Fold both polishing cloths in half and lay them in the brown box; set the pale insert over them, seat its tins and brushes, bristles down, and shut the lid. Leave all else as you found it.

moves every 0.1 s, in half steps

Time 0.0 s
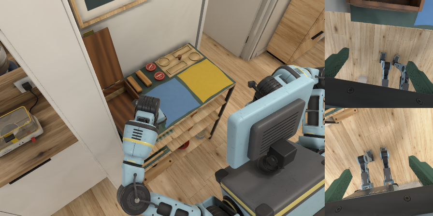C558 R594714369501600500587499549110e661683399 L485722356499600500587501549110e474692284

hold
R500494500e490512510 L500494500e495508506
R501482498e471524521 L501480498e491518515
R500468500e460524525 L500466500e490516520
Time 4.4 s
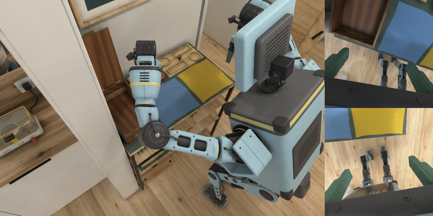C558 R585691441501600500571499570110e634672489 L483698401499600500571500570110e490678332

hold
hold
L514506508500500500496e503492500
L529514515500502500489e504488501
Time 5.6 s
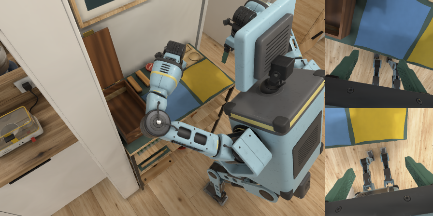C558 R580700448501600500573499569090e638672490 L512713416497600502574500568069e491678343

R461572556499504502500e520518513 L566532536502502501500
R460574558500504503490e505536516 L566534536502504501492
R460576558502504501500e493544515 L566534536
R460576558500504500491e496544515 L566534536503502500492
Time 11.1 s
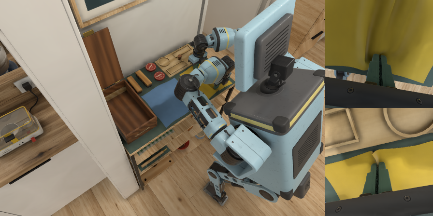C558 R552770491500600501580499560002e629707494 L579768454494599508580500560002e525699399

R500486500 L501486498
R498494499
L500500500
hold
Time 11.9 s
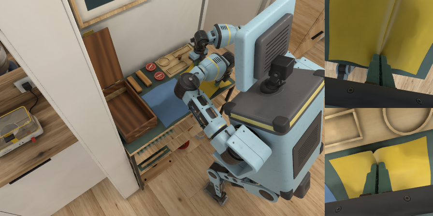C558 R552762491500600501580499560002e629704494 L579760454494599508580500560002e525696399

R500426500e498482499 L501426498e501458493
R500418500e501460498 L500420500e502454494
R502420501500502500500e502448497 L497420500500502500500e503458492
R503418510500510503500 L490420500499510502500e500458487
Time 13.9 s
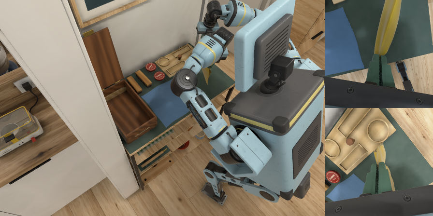C558 R557726503489599505599510513002e639688495 L561725456488599510599510512002e520680391

B504503513
B508506528
B513510543
B517513554
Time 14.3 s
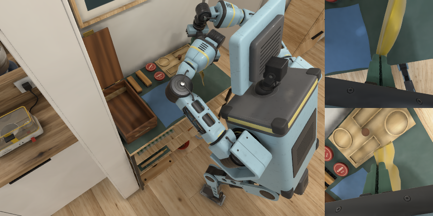C558 R538726496489599504597510522002e624688497 L547725450487599509597511522002e514680383

B520515562
B521516569
B521516572
B521516571
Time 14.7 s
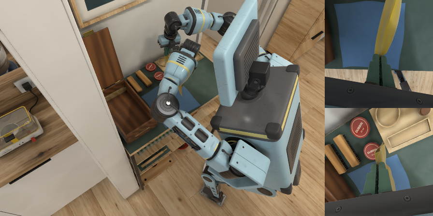C558 R500726476488599502590510542002e585688494 L518725433486599506590510542002e500680361

B521516568
B519514562
B516512552
B512509540
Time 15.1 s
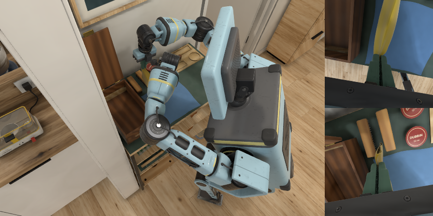C558 R471726452488599500581510558002e549688485 L496725413486599503582510557002e491680338

B508506527
B503503512
hold
hold
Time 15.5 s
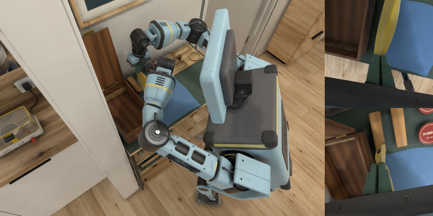C558 R467726447488599499579510560002e541688481 L494725409485599503580510560002e490680332

hold
hold
hold
hold
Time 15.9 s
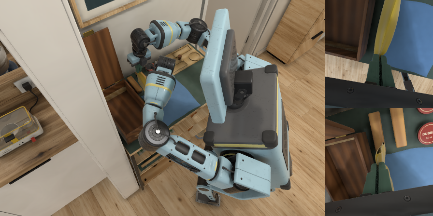C558 R467726447488599499579510560002e541688482 L493725409485599503580510560002e490680332

hold
hold
hold
hold
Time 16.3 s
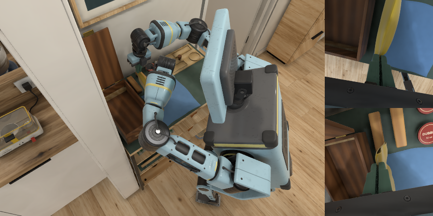C558 R467726447488599499579510560002e541688482 L493725409485599503580510560002e490680332

hold
hold
hold
hold
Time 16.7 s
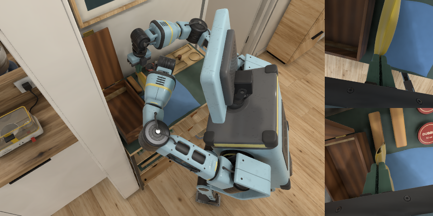C558 R467726447488599499579510560002e541688482 L493725409485599503580510560002e490680332

hold
hold
R483504486498500503500 L484504488498500503500
R465510473496500505500 L464510475496500505500
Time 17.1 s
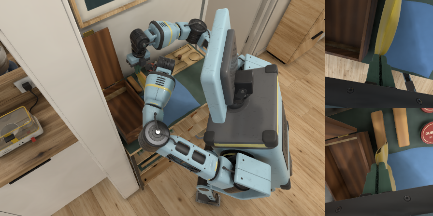C558 R464727446487599498579512560002e540688481 L491726408484599502579512559002e490680331

R447516461494500508500 L447516461495500506500
R434518454493500509500 L437520454493500509500
R436524452493500509500 L439526455493500509500
R442532457493500509500 L442532457493500509500
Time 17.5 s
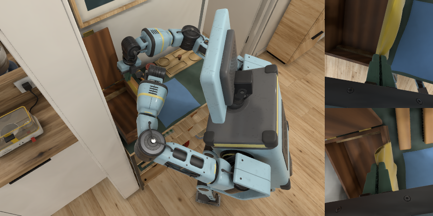C558 R451732436481598493578520559002e532691472 L478731398478597497578520559002e487682324

R449540465494500508500 L450538463494500508500e489512469
R456546468495500509500 L459546468495500506500e490516474
R464550472497500508500 L464550472495500506500e490520477
R467550477496502505500 L467550474496500505500e491522483
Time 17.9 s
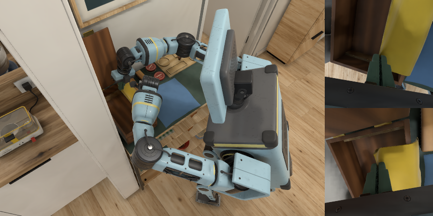C558 R442742429476597489577526558002e526697466 L469741391473596493577526558002e484686318

R469548478496500505500 L470548477496500505500
R470548479496500505500 L472550478496500505500
R472544481498500506500 L473544479
R474542482499500504500 L475542480498500503500
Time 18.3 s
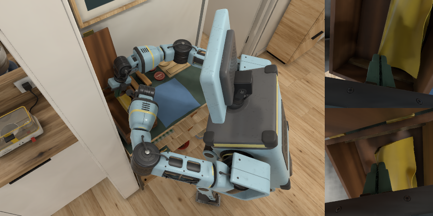C558 R437751425473596487576529558002e523703460 L463750387470595491577529557002e482691315

R475540480498500503500 L476540482
R475536483 L476536482499500502500
R477536484498500503500 L478536483499500502500
R478534483 L478534483e497512490
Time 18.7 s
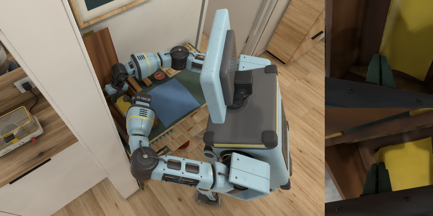C558 R431760421472595485576532557002e520707454 L458760383469594490576531557002e481696312

R479532484500500503500 L479532484499500502500
R481526488 L483526486
R491518493 L489518491499500502500
hold
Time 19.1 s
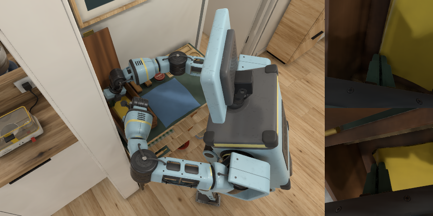C558 R428765418471595486575532557002e518710447 L454764380468594489576532556002e481698311

hold
hold
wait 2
R499500502499500502514 L502500501500500500514
hold
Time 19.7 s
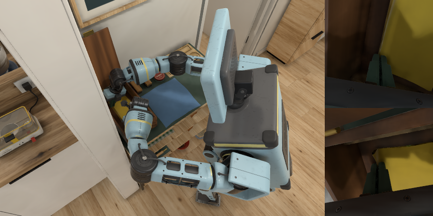C558 R428765418470594485575532557004e518710448 L454764380468594490576532556005e481698311

R500500500
hold
hold
hold
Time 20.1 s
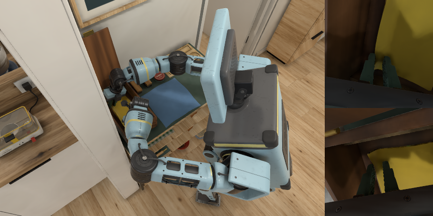C558 R428765418470594485575533557016e518710448 L454764380468594489576533556016e481698311

R505478504 L505478504
R513454510 L511454509
R521428516 L519428515
R528412519 L528410519
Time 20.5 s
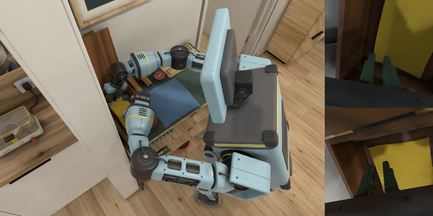C558 R430756420470594485575533557016e520706453 L457755382468594490576532556016e482694312

R540406524501500496500 L540406524501500498500e512446520
R553420529502500494506 L552420528502500497507e514450521
R574450535505500491500 L574450535505500491500e512470524
R594484543505500486506 L593484540507498488506e508490529
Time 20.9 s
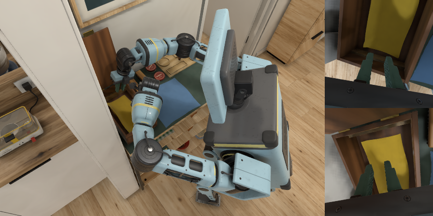C558 R444739427474596488577528558028e526697465 L471738390472596493577527558029e484684316

R601500546507500485500 L601500543508498486500
R604510543508500483505 L602510542508500486505
R604516543506498482500 L603516540508500486500
R602522544506498482500e556498559 L603518540510500487500e503512522
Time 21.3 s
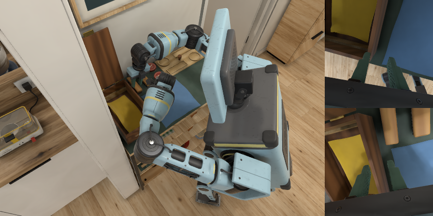C558 R467741437485599493579516559033e538696481 L494741399481598499579516559034e485686324

R601532543508500483500 L600528540508500486500e509514540
R596540542507500485500 L593538540507500488500
R590554540505500486500 L589550539507500488500
R582564538504500488503 L581558536507500491503
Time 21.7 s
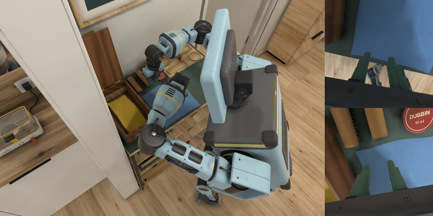C558 R485748445494600497580507560033e551698492 L512748407489599504580506560034e488691333

R567570532504500488500 L568564530506500492500
R553570523 L553566523505500494500
R530562513501500496500 L530562513
R515550507502500497500 L514550505501500498500
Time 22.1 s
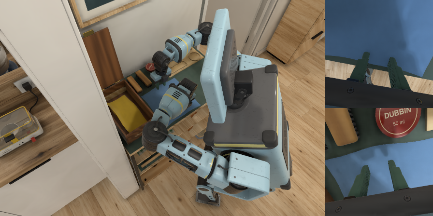C558 R497764451500600500580501560036e559705497 L524764412493599508580501560037e490700341

R503530502 L504528501501500498500
hold
L500500500
hold
R500500500
